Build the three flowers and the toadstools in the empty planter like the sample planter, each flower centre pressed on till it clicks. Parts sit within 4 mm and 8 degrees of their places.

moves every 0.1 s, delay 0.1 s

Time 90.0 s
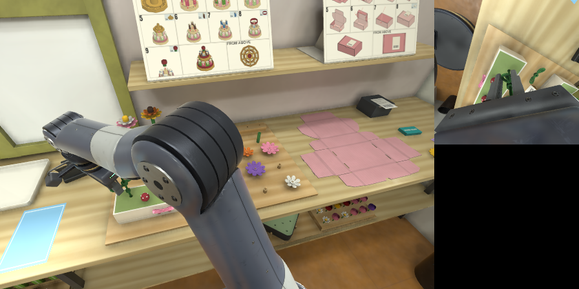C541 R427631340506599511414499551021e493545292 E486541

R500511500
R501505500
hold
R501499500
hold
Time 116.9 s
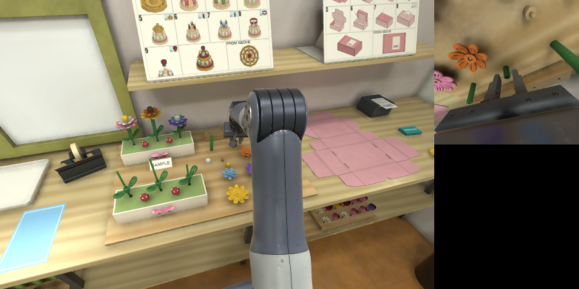C542 R520656425500592539400500500027e526558329 E486541

hold
hold
R501499499500500500473
hold
hold
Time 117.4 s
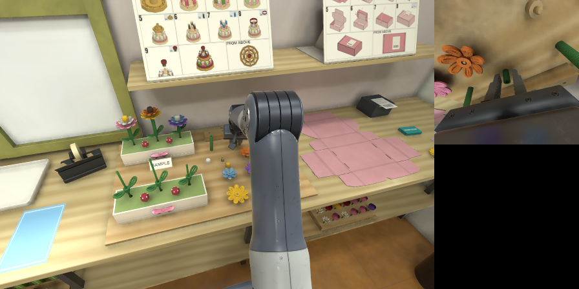C542 R520659426500592539400500500021e526560331 E486541

hold
hold
hold
R500490499
R501482497
R503481489
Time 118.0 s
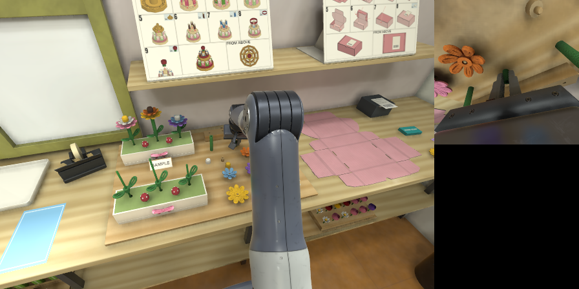C542 R520658426500592539400500500012e526559331 E486541

R504485479
R499482469500499500500
R491479462500498500500
R480476459500497500500
R472474460500495500500
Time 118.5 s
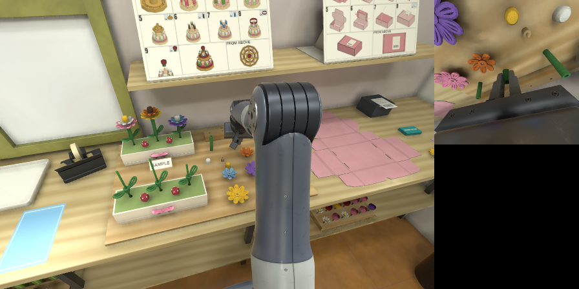C542 R519648414499592539400500499012e526549318 E486541

R469473461499495500500
R468473461499495501500
R468473461499495501500
R468473461500494500500
R469473462500495500500
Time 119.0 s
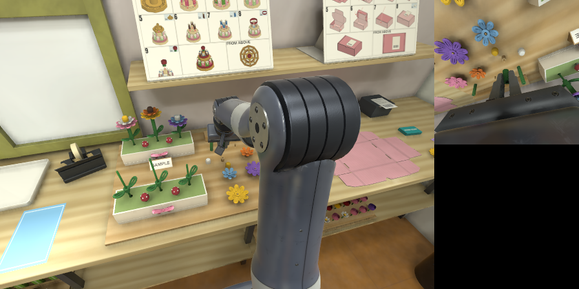C542 R503633393496592539401500490012e524539297 E486541

R469473461499495500500
R469473461499495500500
R469474463500495501500
R472476466500495501500
R476479470499495500500
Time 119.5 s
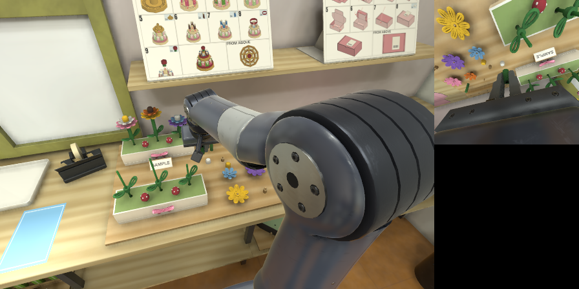C541 R486619372492592539402500480012e526534278 E486541

R482484478
R488490486499498501500
R492494492
R496496495500499500500
R498497497
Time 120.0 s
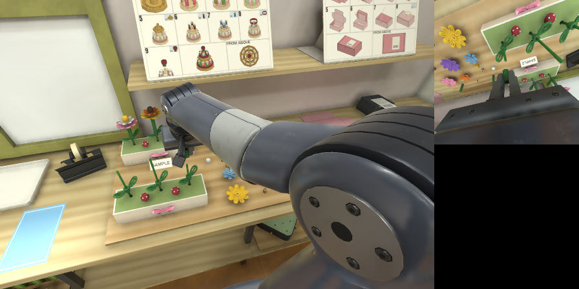C541 R477611361490592537403499475012e529534271 E486541

hold
hold
R500500500
hold
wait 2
R501505499
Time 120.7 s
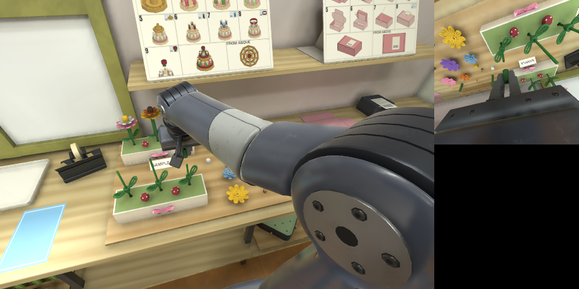C541 R476611360490592538403500475012e529534271 E486541

R502510498500500501500
R501512498
R501511499
R501511499
R501509500
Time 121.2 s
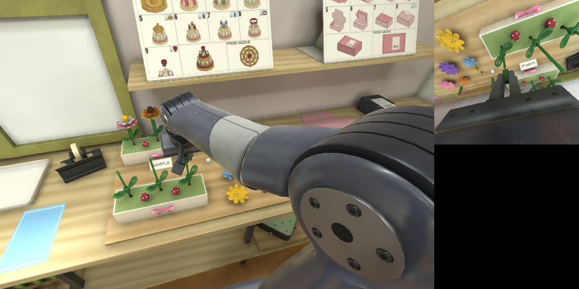C541 R476616359489592538403499475012e529534271 E486541

R500508500
R500509500
R500513500
R501518500
R500522501
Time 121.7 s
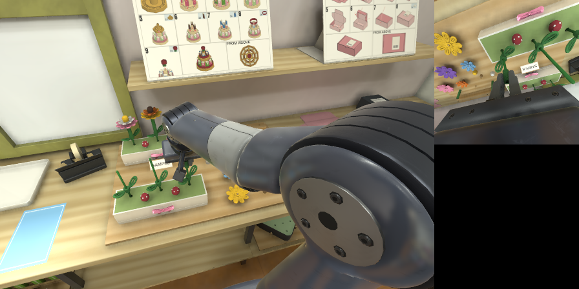C541 R476622360489592538403499475012e527534273 E486541

R500523501
R500520500
R500512500
R501506500
hold
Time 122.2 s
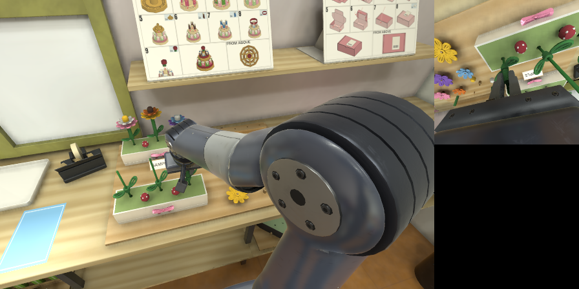C541 R476632360489592538403499474012e524534278 E486541

hold
hold
R500500500500500500511
hold
hold
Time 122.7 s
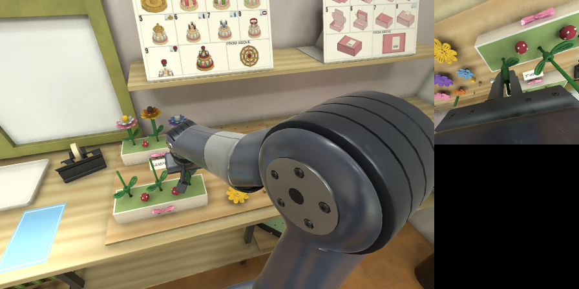C541 R476633360489592538403499475020e524535278 E486541

hold
hold
hold
R503495491
R506491482
R512489478
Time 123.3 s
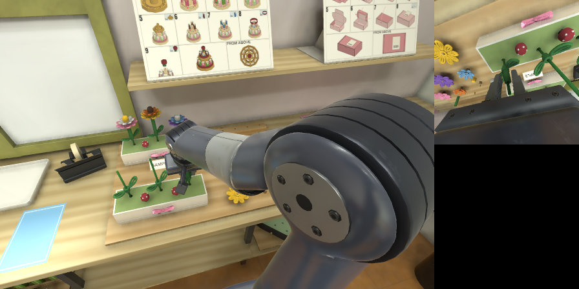C542 R476632358489592538403499475023e525534276 E486541

R518492481
R525498493497500499500
R531505507493500498540
R536511520492500498540
R542514526491500498540
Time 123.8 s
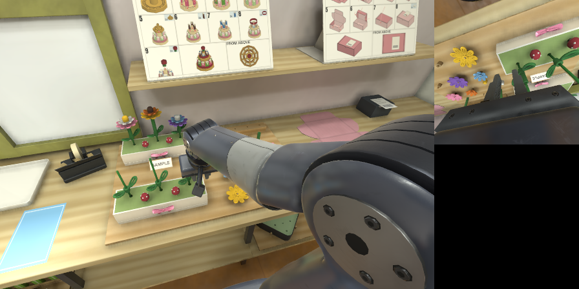C541 R489630354491594532403499474031e530534269 E486541

R545515529491500497540
R545515529492500497540
R544515529492500497539
R545515529492500497500
R544515528492500497500
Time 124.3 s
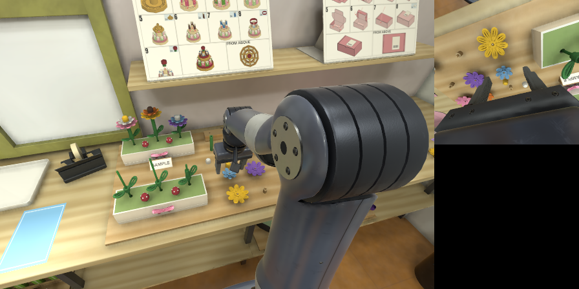C541 R513638370495599516403499474076e527536286 E486541

R544514528492500497500
R540513525493500497500
R533511521494500498500
R524508515496500498500
R516505510498501499500
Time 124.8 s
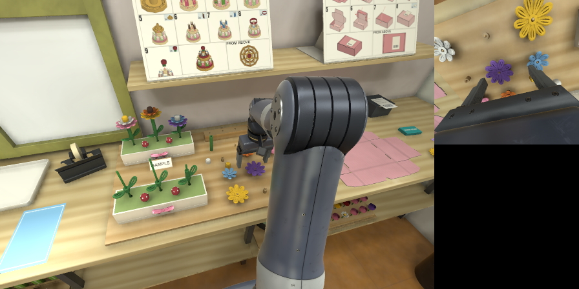C542 R533646383498600503403499474093e531543307 E486541

R510502506499500499500
R507501504499500499500
R504501502
hold
hold
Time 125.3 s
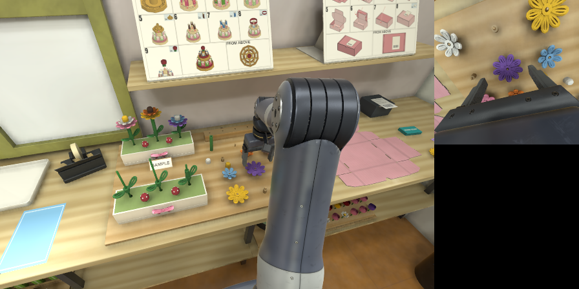C542 R537647386500600500403500474093e533545312 E486541

hold
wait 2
R500506500500500500497
R499513500
R499518499
R499521499
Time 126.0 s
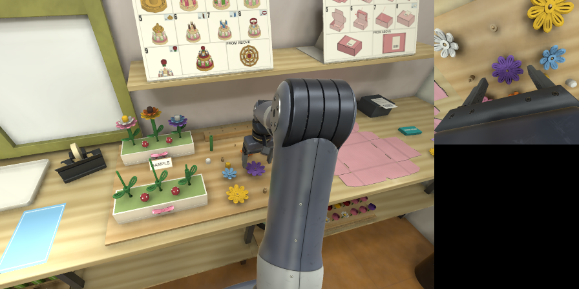C542 R537651386500600500403500474090e533546314 E486541

R500519500
R500514500
R500508499
hold
hold
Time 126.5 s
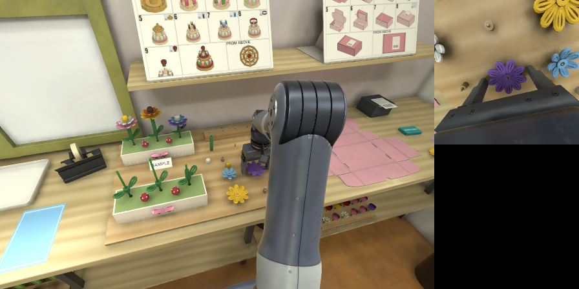C542 R537659386500600500403500475090e533549318 E486541

R501499500500500500483
hold
hold
hold
hold
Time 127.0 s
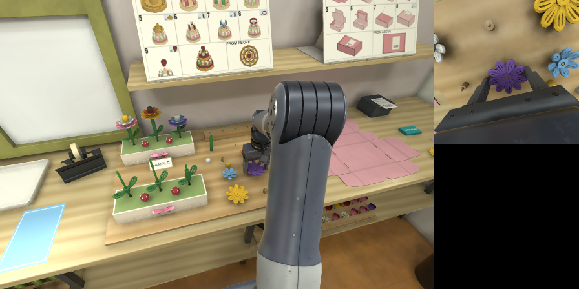C542 R537659386500600500403500475076e534549318 E486541

hold
R500489499500500500496
R499480499
R494476497
R486478495
R474476491500499500500
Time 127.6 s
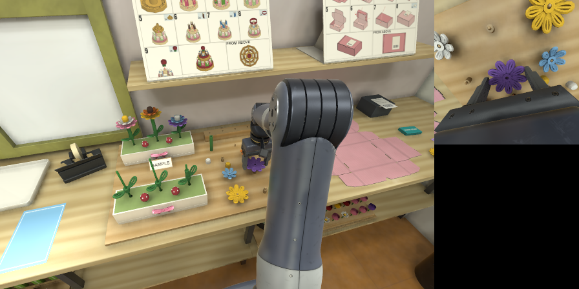C542 R536652386500600500403500475076e533546314 E486541

R463473487
R458471484500499501500
R457471484500499501500
R455471484
R455471484500499500500
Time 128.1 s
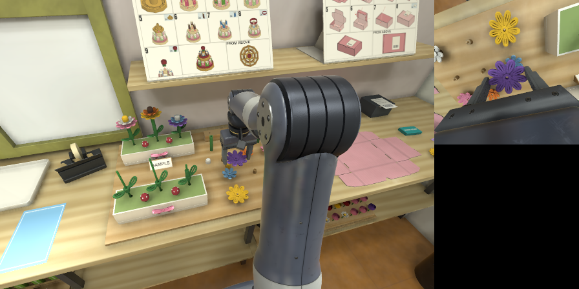C542 R514636378500600501404500473076e526541303 E486541

R456470484
R457471485499499501500
R461474487
R467478488500499501500
R476484491
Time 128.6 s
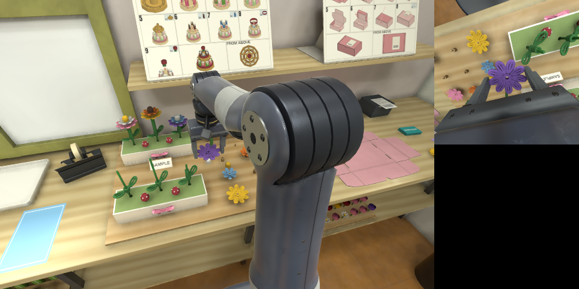C542 R491621370500600500404500471076e521538295 E486541

R484488494
R491493497
R494495498
R497497499
hold
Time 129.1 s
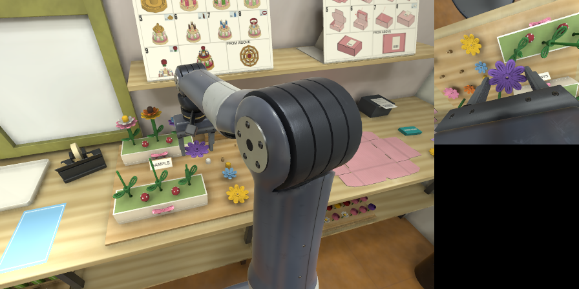C541 R484616368499600500404499471076e520538293 E486541

hold
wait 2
R496500493500499500500
R490501487
R485502482
R484503480
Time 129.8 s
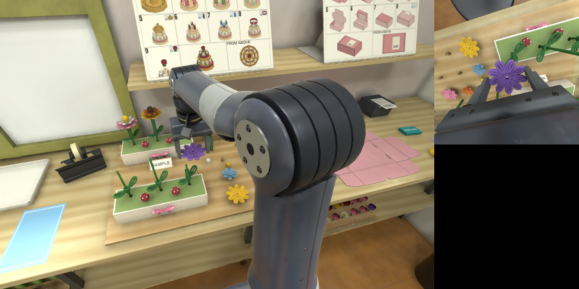C541 R481617364499600501405500470076e519537291 E486541

R488506484
R494509491
R498509496
R500508499
R501508500
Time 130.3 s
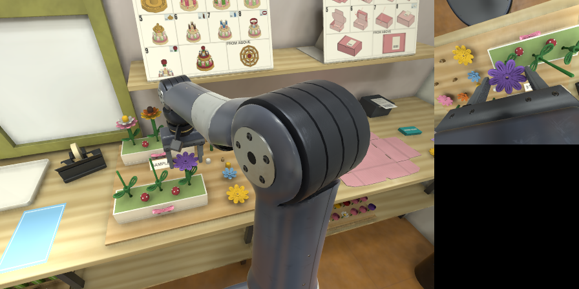C541 R476621358499600500405500470076e519537288 E486541

R501508500
R500510500
R500512500
R501512499
R501509499
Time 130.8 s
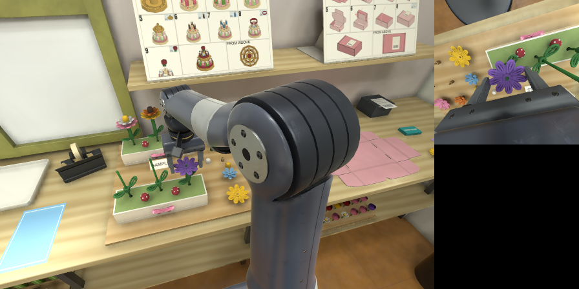C541 R476626359499600500405500470076e518537290 E486541

R501505499
hold
hold
hold
R500500500500500500510
hold
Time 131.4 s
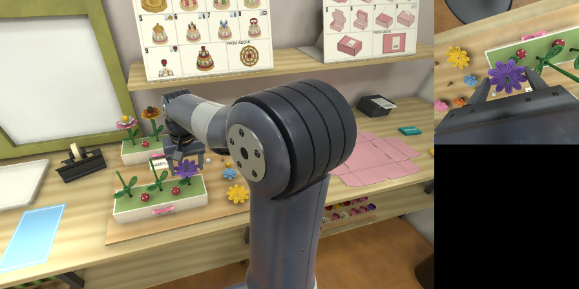C541 R476628358499600500405500470076e517538291 E486541

hold
hold
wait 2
R499494508
R496488516
R497485521
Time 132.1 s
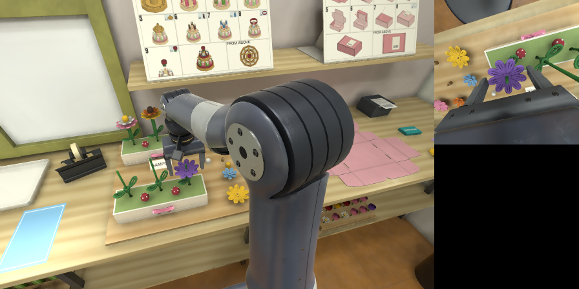C541 R476628360499600501405500470086e517538292 E486541

R500486522
R507491516
R515496510
R527499508
R538500510500501500485
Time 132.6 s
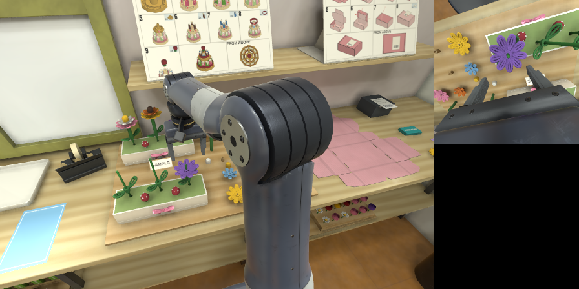C542 R478622369499600500405499470086e516540297 E486541

R546501513
R551505514500501499500
R549516513500502499500
R542528512
R530536508500501500500
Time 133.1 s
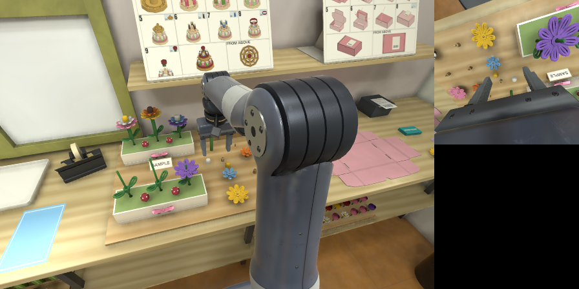C541 R501626376500600500404500472071e523539299 E486541

R519537505
R510529503
R505519501501501499500
R504512500
R502507500
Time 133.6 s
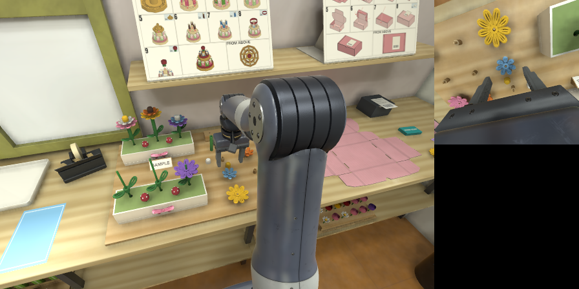C542 R511642379500600500404500473071e524542306 E486541

R501504500
hold
hold
hold
hold
R501506499499500501497
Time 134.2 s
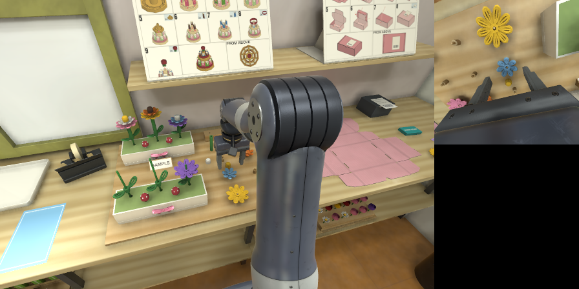C542 R512645379500600500403500474071e524543307 E486541

R501514499
R501520499
R500521499
R500519499
R500515499
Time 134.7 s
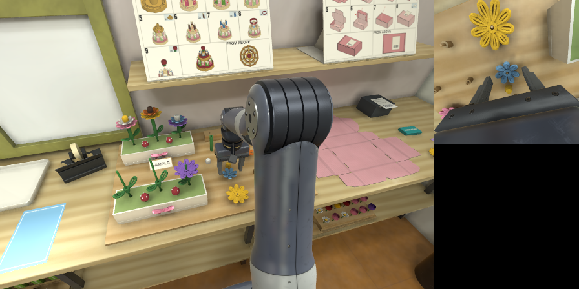C542 R512653379499600499403499474068e524545311 E486541

R500508499
hold
hold
R501499500500501500482
hold
hold
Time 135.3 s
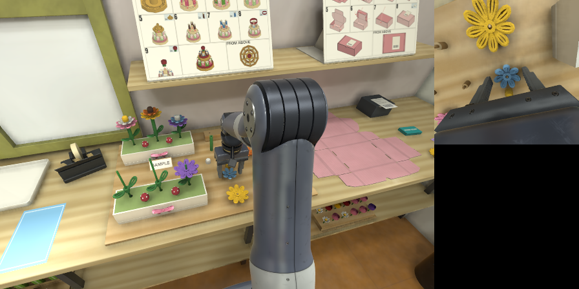C542 R512656379499600499403499474068e523546313 E486541

hold
hold
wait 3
R500491499
R500480499
R501467500
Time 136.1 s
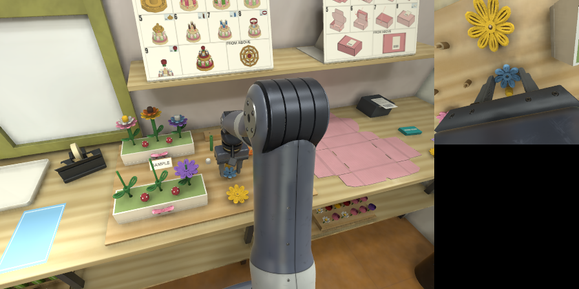C542 R512655379499600499403499475054e524545312 E486541

R500459499
R494456496
R485455492
R474461486500501500500
R465468482501502500500
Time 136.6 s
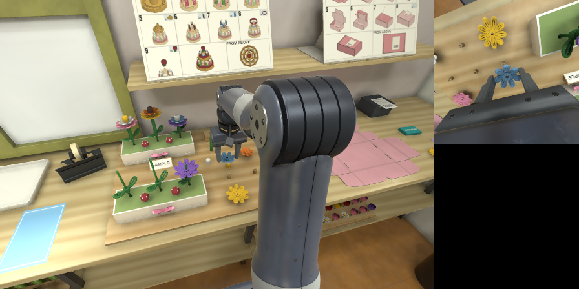C542 R507632377499600500403499475054e524540302 E486541

R460473480501502500500
R461475481500502501500
R465478483499502501500
R472481486500502501500
R480486490
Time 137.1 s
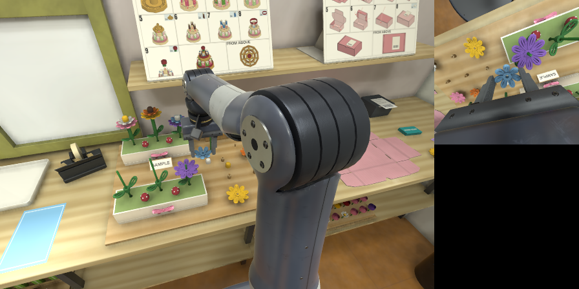C542 R487618367500600500402500479054e521537292 E486541

R487491493
R491495495
R495496497500501500500
R498497499
hold
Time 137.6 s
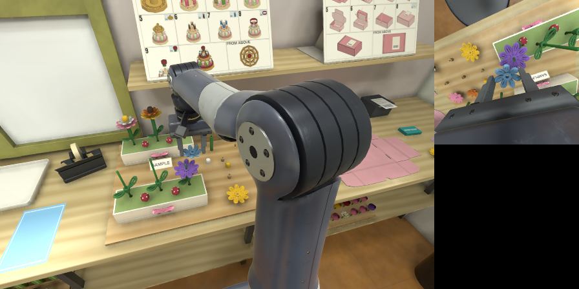C541 R481614364499600501402500480054e520537290 E486541

hold
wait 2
R494501492
R488503485499500501500
R488507485
R492511490
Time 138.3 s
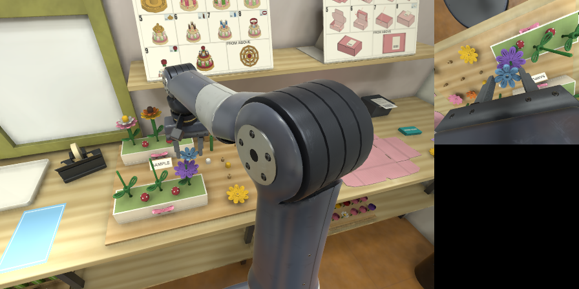C542 R479615362499600501402499480054e519537288 E486541

R496511495500500501500
R499510498
R501509500
R501509500
R501509499
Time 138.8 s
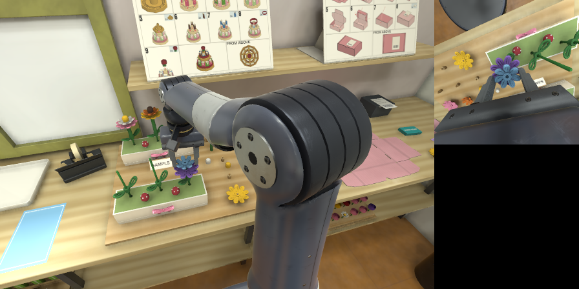C541 R476620358498600500402498480054e519537288 E486541

R500509499
R500506499
hold
hold
R501500500
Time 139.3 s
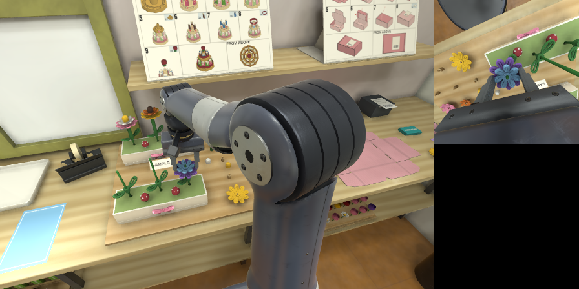C541 R476624358498600500402498480054e518537289 E486541

R501500500500500500510
hold
hold
hold
hold
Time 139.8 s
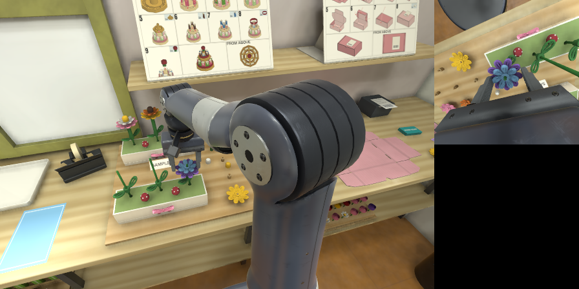C541 R476625358498600500402498480064e518537289 E486541

hold
R499495507
R499490516
R502491525
R507497530500499500500
R516510531
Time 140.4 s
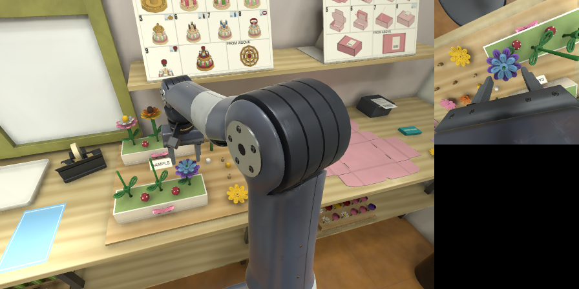C541 R476622365498600500402498480064e517538293 E486541

R524522530500498500500
R527529530
R526533530500498499500
R521534532
R515534533501498499474
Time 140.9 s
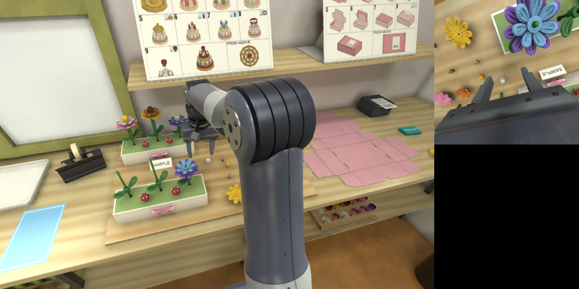C542 R486632380498600499403498478064e516544308 E486541

R508530531
R503524526
R500517519501499500500
R499511513
R499507508
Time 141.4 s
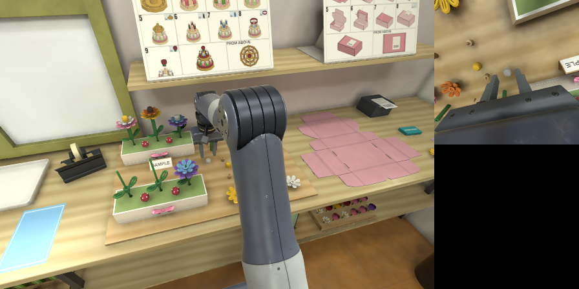C542 R491649396499600500403499475038e514554323 E486541

R500504505500500500500
R501501502
R501500500
hold
hold
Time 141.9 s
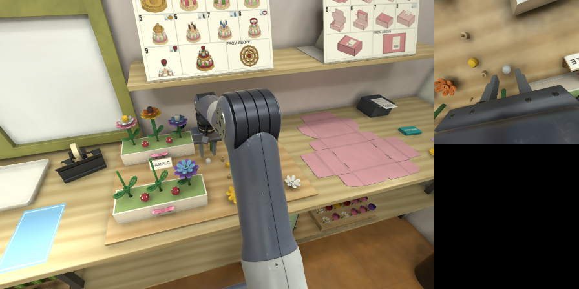C542 R490651399499600500403499474038e514556325 E486541

hold
R500509500500500500497
R500518500
R501522500
R501518500
R501511499
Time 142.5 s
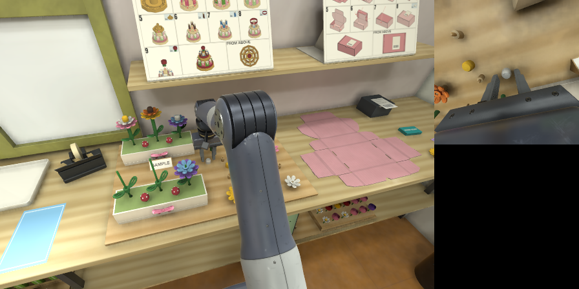C542 R490659399500600500403499474035e513558328 E486541

R500503499
hold
R500499499501500500465
hold
R501499499500500500500
